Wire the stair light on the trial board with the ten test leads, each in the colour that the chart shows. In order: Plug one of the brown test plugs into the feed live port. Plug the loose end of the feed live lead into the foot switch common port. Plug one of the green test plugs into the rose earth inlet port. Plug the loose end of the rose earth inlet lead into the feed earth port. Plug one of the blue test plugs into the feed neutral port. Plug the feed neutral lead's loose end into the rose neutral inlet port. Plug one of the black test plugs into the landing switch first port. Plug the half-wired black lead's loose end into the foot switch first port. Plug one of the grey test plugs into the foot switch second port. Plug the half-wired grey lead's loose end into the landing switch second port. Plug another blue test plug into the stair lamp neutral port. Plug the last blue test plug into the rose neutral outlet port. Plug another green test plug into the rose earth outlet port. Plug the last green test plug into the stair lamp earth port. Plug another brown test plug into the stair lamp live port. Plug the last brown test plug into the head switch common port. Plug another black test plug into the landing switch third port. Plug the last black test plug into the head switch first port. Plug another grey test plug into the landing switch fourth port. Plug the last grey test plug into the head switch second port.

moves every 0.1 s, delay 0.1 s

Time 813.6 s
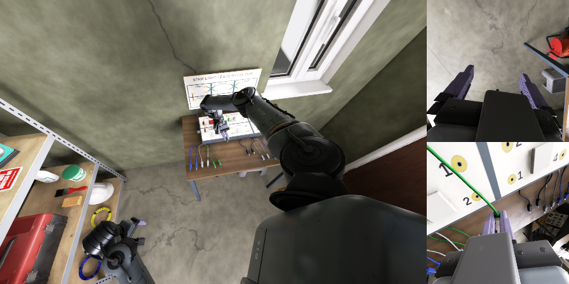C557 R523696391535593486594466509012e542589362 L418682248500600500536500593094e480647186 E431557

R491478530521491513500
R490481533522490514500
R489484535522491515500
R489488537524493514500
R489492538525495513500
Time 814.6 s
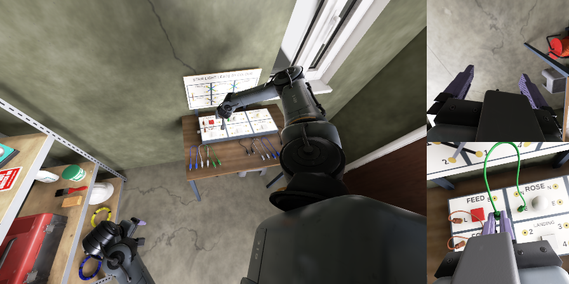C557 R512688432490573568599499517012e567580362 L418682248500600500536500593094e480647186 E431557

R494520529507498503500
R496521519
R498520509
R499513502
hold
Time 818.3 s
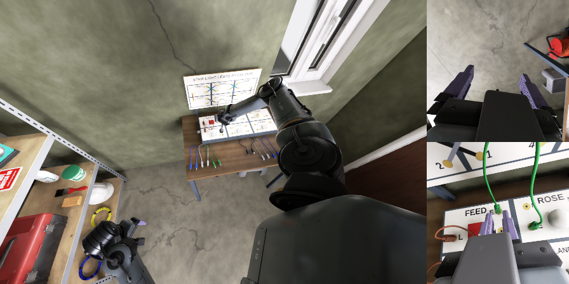C557 R512695432487569571598500517021e563585362 L418682248500600500536500593094e480647186 E431557

R506484452492501500500
R504487445486501501500
R500490442480500501500
R497493441477499501500
R495494441478498500500
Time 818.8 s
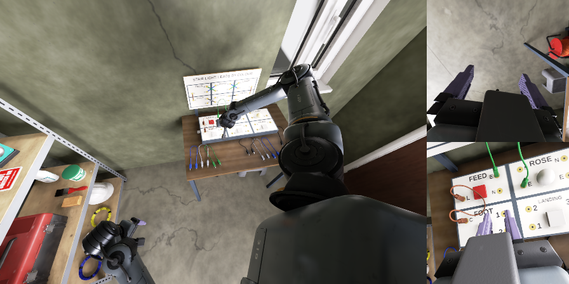C557 R512688399486588546598507517028e576574361 L418682248500600500536500593094e480647186 E431557

R491494441477497499500
R486495442475497499500
R477497447473497498500
R468500451472497497500
R461502457472498496500e459516509
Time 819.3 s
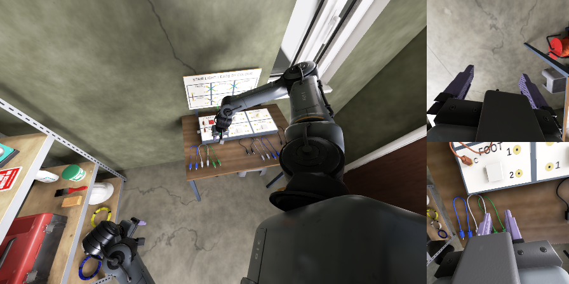C557 R503686373487599505598512518028e572575362 L418682248500600500536500593094e480647186 E431557

R456503461474500493500
R453507466476503490500
R454514468476505489500
R461520474477505491500
R472526482479504494500e434527482
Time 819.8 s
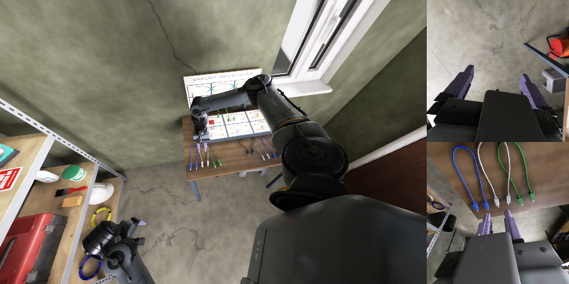C557 R479692354502591459600502509028e537588361 L418682248500600500536500593094e480647186 E431557

R480528489483502496500e438525476
R486525496488501498500
R491519499492501499500
hold
R499502501
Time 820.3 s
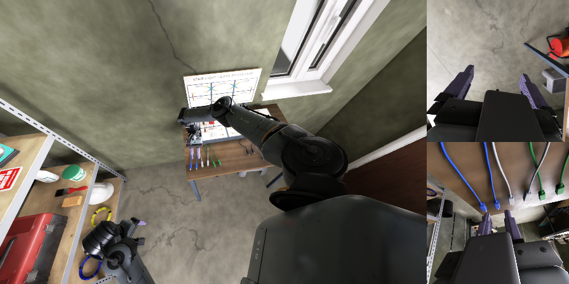C557 R472703351504580441600500507028e512600349 L418681248500600500536500593094e480647186 E431557

hold
hold
R500510493500501501500
R500520487
R501521485
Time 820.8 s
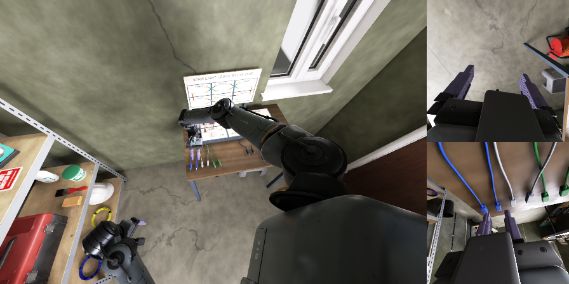C557 R473707348503580441600500505028e513602348 L418682248500600500536500593094e480647186 E431557

R500518486
R500514490
R501511493
R501506496
hold
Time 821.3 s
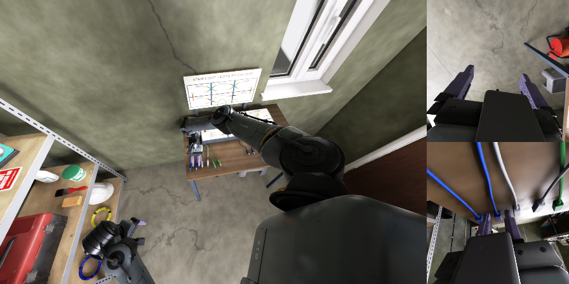C557 R473714343503581441600500506028e513607346 L418682248500600500536500593094e480647186 E431557

R499500500
R499500500500500500472
hold
hold
R500500500
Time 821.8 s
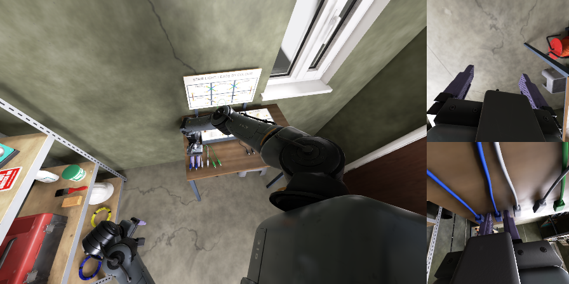C557 R473714343503581441600500506012e513607346 L418682248500600500536500593094e480647186 E431557

hold
hold
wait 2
R501487500
R501472501501498502500
R502463505505494506500
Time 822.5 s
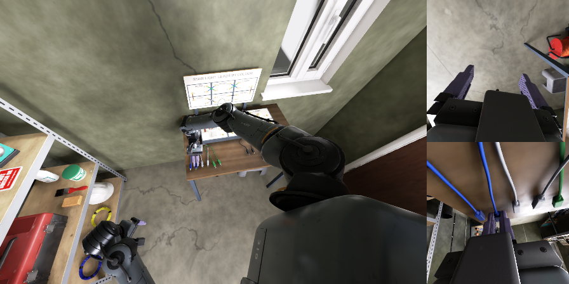C557 R473706344502582443600503508012e519603351 L418682248500600500536500593094e480647186 E431557

R504460506508491509500
R504460506512488514500
R505461507514485518500e552466520
R506463508515484520500e552467514
R505463508516484520500
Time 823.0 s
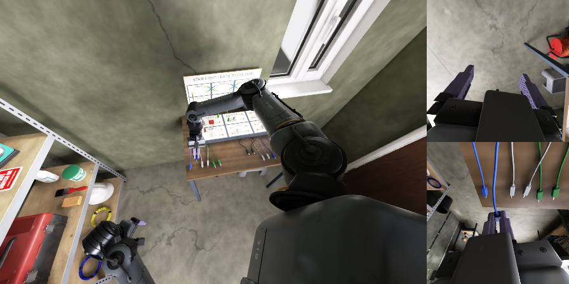C557 R475687348489592462591524533012e546585363 L418682248500600500536500593094e480647186 E431557

R506463507517485519500
R506462508519485518500
R505461509520486517500
R506461509521486516500
R510462511522485514500
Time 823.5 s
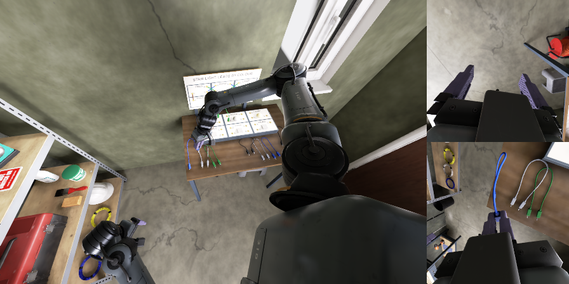C557 R478666353464593491567532567012e572573362 L418682248500600500536500593094e480647186 E431557

R515463514523485512500
R523466520523485511500
R532470525522484509500e554479472
R541478528519485508500e557478464
R544485529515488508500e551478461
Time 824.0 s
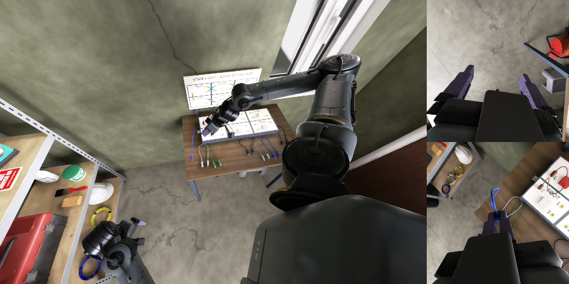C557 R493648364446583515539509592012e600561349 L418681248500600500536500593094e480647186 E431557

R536490524511491507500e535483468
R523494515507494504500e521491479
R511497507504497502500
hold
hold
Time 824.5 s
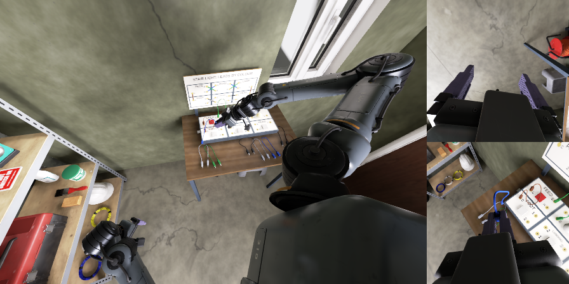C557 R505645372438576519529500596012e611556338 L418681248500600500536500593094e480647186 E431557

hold
hold
B498499501
R500500501 B489494506
B476487514
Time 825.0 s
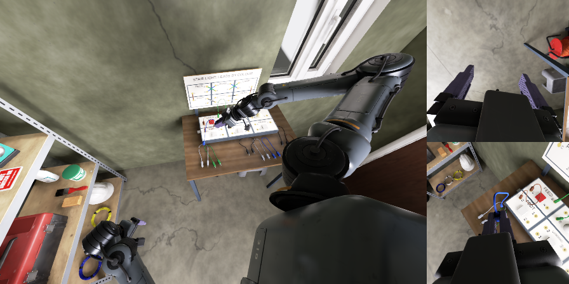C557 R504645372438576519529500596012e611556339 L417681248500600500536500593094e481647186 E431557

B464480522
B456476526
B453474528
B454475527
B461479523
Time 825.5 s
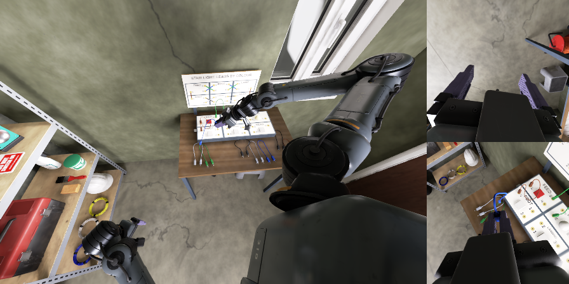C557 R505645372439577519529500596012e611556339 L418682248500600500536500593094e480647186 E431557

B473486516
B487493508
hold
hold
hold
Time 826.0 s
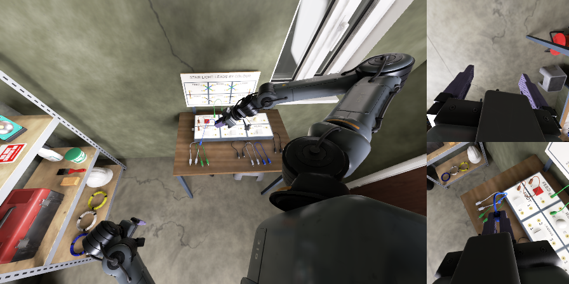C557 R505645372438576519529500596012e611556338 L417681248500600500536500593094e480647186 E431557

hold
hold
hold
hold
hold
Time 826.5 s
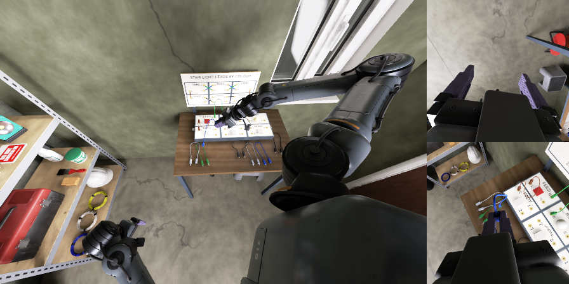C557 R505645372438577519529500596012e611556339 L418681248500600500536500593094e480647186 E431557

hold
hold
hold
hold
hold
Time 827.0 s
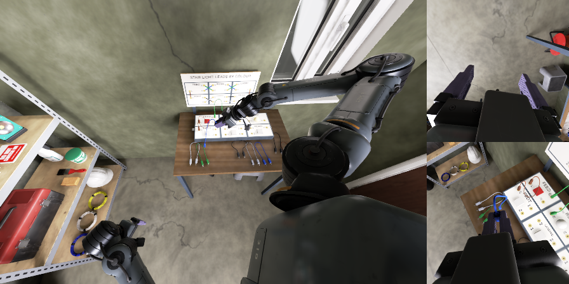C557 R505645372439577519529500596012e611556339 L418681248500600500536500593094e480647186 E431557

hold
hold
hold
hold
hold
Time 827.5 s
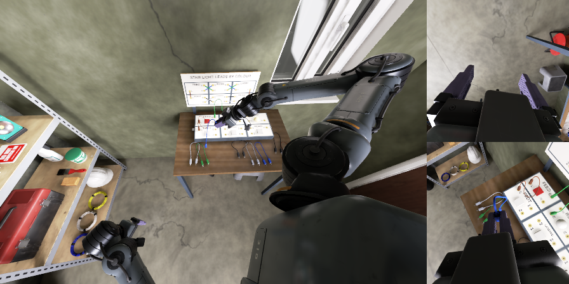C557 R505645372438577519529500596012e611556339 L418681248500600500536500593094e480647186 E431557

hold
hold
hold
hold
hold
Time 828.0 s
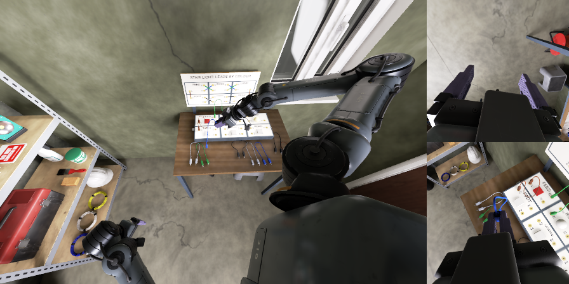C557 R505645372438577519529500596012e611556339 L418681248500600500536500593094e480647186 E431557

hold
hold
R500502501
R500512504500500502500
R500524508501500503500
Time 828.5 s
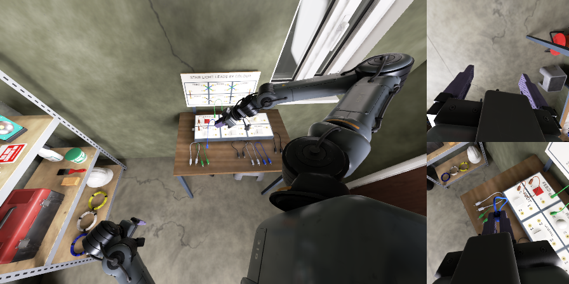C557 R505647373438576519529500596012e610556339 L418681248500600500536500593094e480647186 E431557

R500532511501501503500
R499536515499502503500
R498536519497502501500
R498534524497503499500
R495532533497506499500
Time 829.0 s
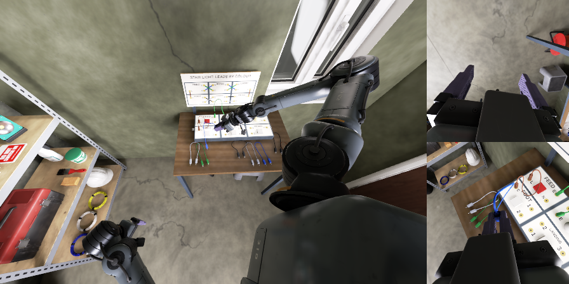C557 R504668384436575519533504594012e600563348 L418681248500600500536500593094e480647186 E431557

R493530542498507500500
R491526548502507502500
R491523551505507504500
R491522552507508507500
R491521552509509509500
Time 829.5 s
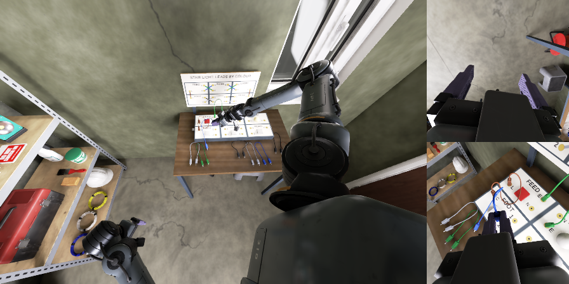C557 R499681408435569530544502590012e582573359 L418681248500600500536500593094e480647186 E431557

R494520548508510509500
R499520542506513507500
R511519529504519504500
R520519516502522502500
R518519507500517501500
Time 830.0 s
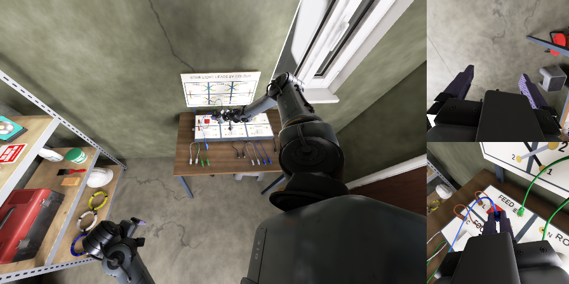C557 R501692427440559555568500574012e566584362 L418681248500600500536500593094e480647186 E431557

R510517503500509500500
R503510502
hold
R501500500
hold
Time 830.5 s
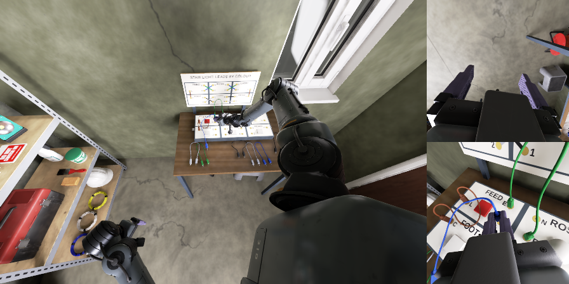C557 R504696428445559559573500568012e564587362 L418681248500600500536500593094e480647186 E431557

hold
hold
R500504500
R500507501
R499509500
R500508500
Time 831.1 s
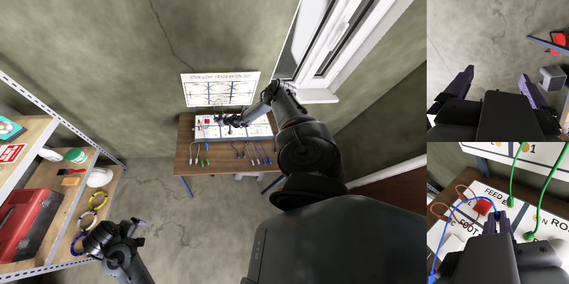C557 R504699429445559559573500568012e562590361 L418681248500600500536500593094e480647186 E431557

R500505500500501500500
hold
R500502499500500500500
hold
hold
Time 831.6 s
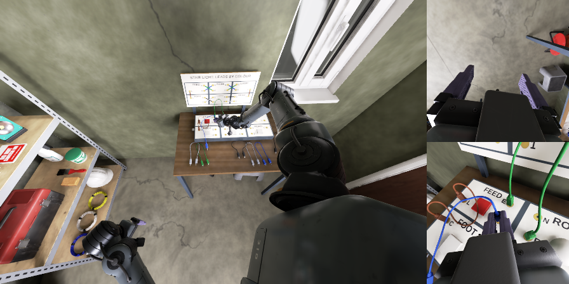C557 R504700429445558560574500568012e562591361 L418682248500600500536500593094e480647186 E431557

R500507500
R500512500
R500512500
R500513500
R500511500
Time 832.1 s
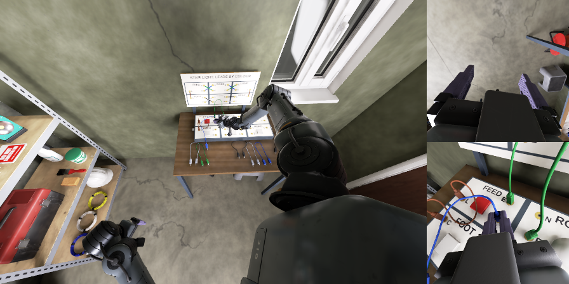C557 R504702429444557560574501568012e560594360 L418682249500600500536500593094e480647186 E431557

hold
R500507499
R500503499
R500502499
hold
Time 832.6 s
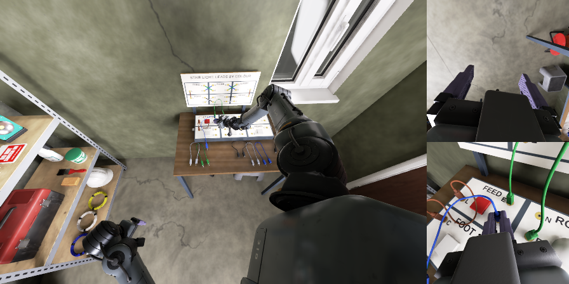C557 R504702429445557560574500568012e560593360 L418681248500600500536500593094e480647186 E431557

hold
R500502499499500499510
R501502499499500499509
hold
R500501500
R503495497
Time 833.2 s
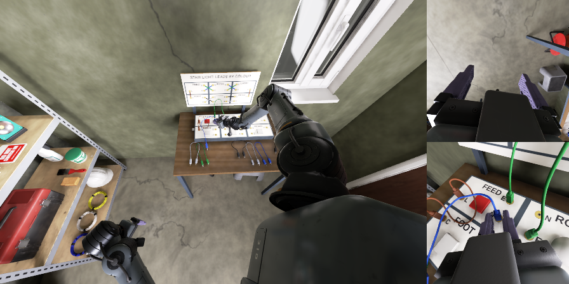C557 R504702428445558560574500568021e560593361 L418681248500600500536500593094e480647186 E431557

R509487490
R512482482498501499507
R509481474494503497500
R500483466488505494500
R491487457482508491500
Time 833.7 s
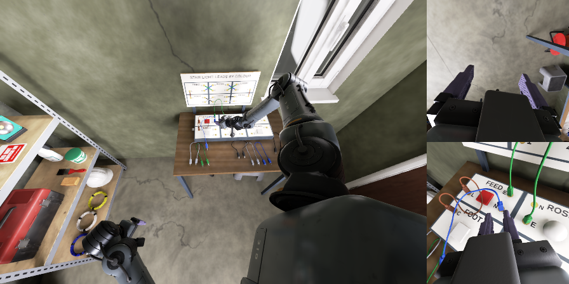C557 R508694417451567556577502564028e573580361 L418681248500600500536500593094e480647186 E431557

R485490453478509489500
R483493454477509488500
R484496460476510488500
R484500466476510487500
R485505473477510487500
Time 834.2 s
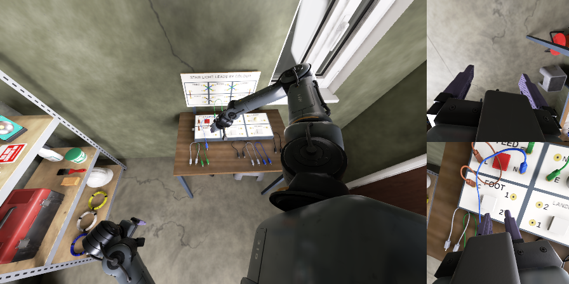C557 R500691394476593529588508547028e571576362 L418681248500600500536500593094e480647186 E431557

R484508477477511487500
R484511480476511487500
R483513484476511487500
R484513488479510488500
R486512490482508490500
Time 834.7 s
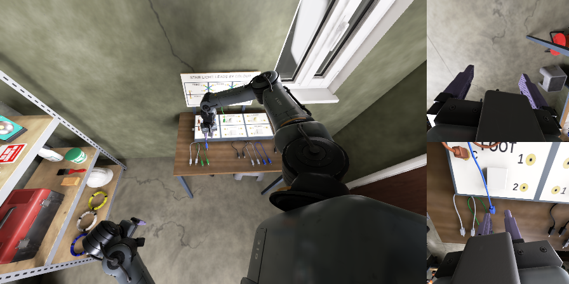C557 R491696384501599489596502526028e544585363 L418681248500600500536500593094e480647186 E431557

R491508493488505494500
R496503497495502497500
hold
hold
hold
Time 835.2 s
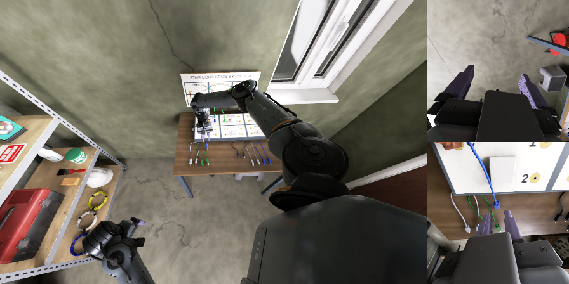C557 R488698382506597477598499521028e533589360 L418681248500600500536500593094e480647186 E431557

R500512498503503497500
R499523495506506494500
R499525493505505494500e484512492
R500521495504504495500e485510493
R501517498
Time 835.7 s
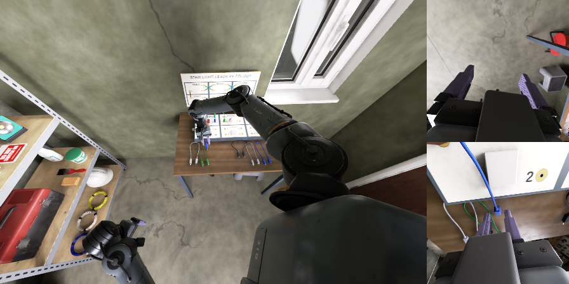C557 R488708380513598484599490514028e527594357 L418681248500600500536500593094e480647186 E431557

R502513498
R502507499
hold
hold
R500500500500500500472
hold
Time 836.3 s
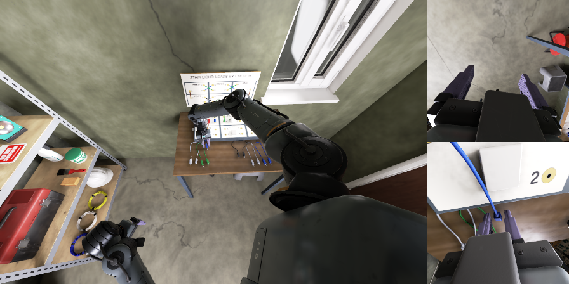C557 R489712380513598484599489513028e526596356 L418681248500600500536500593094e480647186 E431557

hold
hold
hold
hold
hold
hold
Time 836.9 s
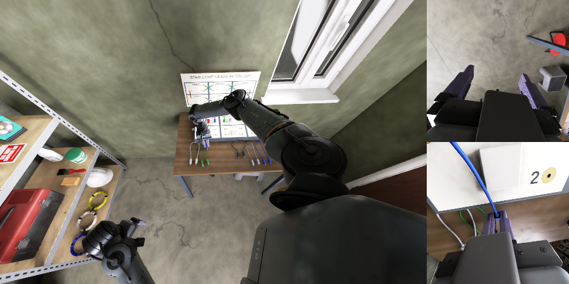C557 R489712379513598484599489513012e526596356 L418681248500600500536500593094e480647186 E431557

R501487501
R503474504501499501500
R511469515504495505500
R521472525507491509500
R530476535510488515500
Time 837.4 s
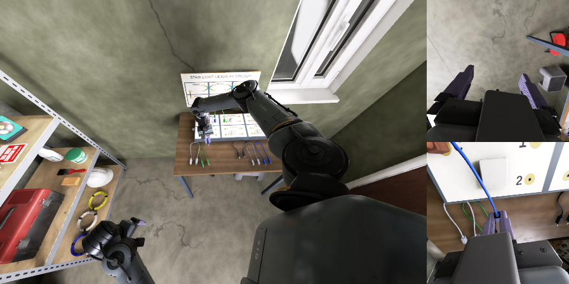C557 R495698387504600493597498522012e541587362 L418681248500600500536500593094e480647186 E431557

R535479542512485520500
R537480545514485520500
R538481545516486518500
R536484542518486516500
R536488538520486515500
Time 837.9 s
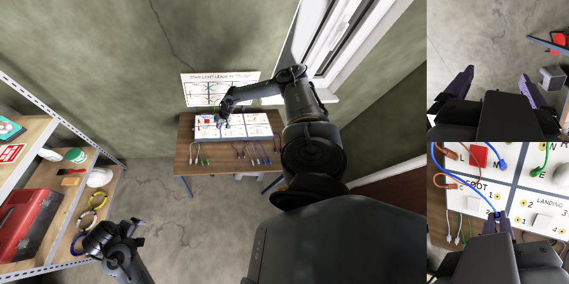C557 R513689409473595516586517548012e576574361 L418681248500600500536500593094e480647186 E431557

R533493531521485514500
R530497525522484513500
R526501521522483512500
R523504522522483510500
R513507531518485507500
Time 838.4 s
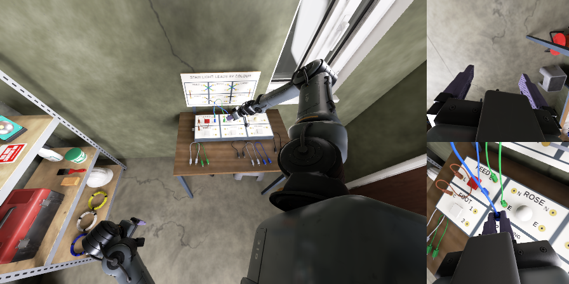C557 R530688425442572539561507579012e583572359 L418681248500600500536500593094e480647186 E431557

R500510539514488504500
R485512537508493501500
R477514529
R478516520
R484516512500500500500
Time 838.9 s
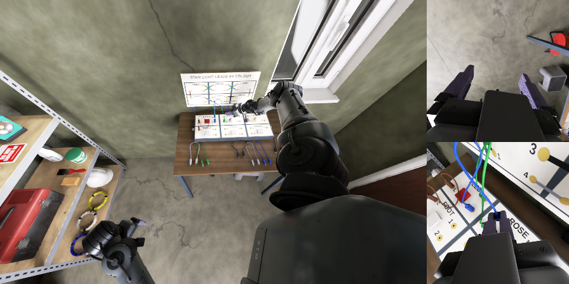C557 R522694441437567540553500585012e566593360 L418681248500600500536500593094e480647186 E431557

R492511505
hold
hold
hold
R500504500
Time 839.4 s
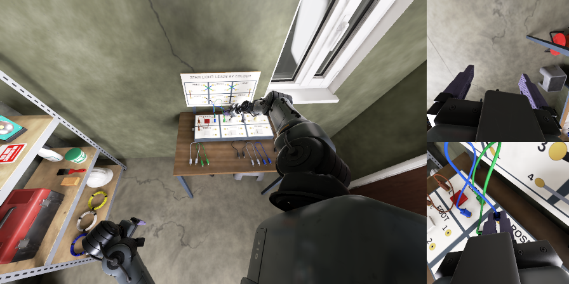C557 R521696442437567540553500585012e563599358 L418681248500600500536500593094e480647186 E431557

R501508500
R500510500
R500508500500501500500
R501505500
hold
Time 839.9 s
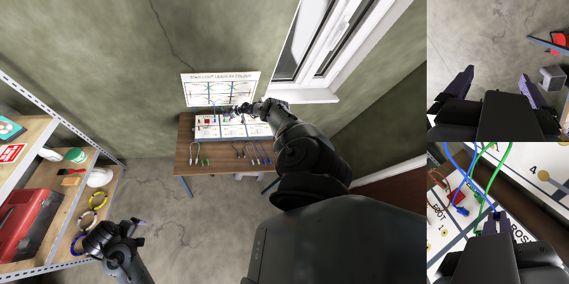C557 R521700442437567540554500584012e562605356 L418681248500600500536500593094e480647186 E431557

hold
R499507500
R499512500
R498513500
R500514500
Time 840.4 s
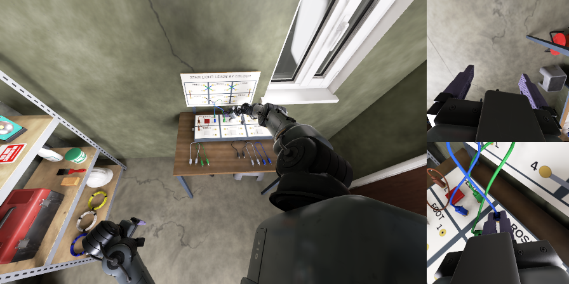C557 R521702442436566539553501585012e561613352 L418681248500600500536500593094e480647186 E431557

R501511499
R500510499
R498506500500501498500
R499503500
R500502500
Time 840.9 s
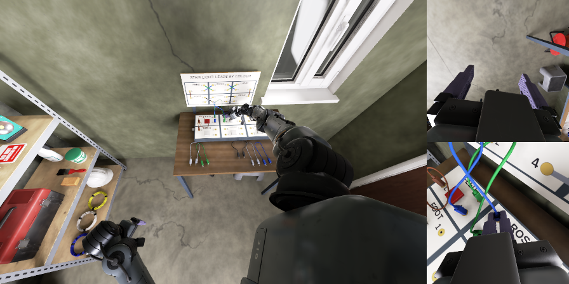C557 R521702442436566540553500585012e561614351 L418681248500600500536500593094e480647186 E431557

hold
R501502500
hold
R501502500499501499510
R501502500500501499509
